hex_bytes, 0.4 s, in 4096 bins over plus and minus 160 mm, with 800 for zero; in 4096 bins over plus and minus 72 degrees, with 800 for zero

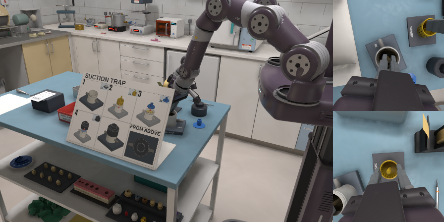R 23 537 1276, -40 90 14, 34 0 94, 44. L 29 515 1087, -31 90 30, 69 0 72, 11. Base. Camera 613, 1 43 90, 100 -3 0

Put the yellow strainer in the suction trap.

8067FF80A800800800F45800800800800800800FEE800800800
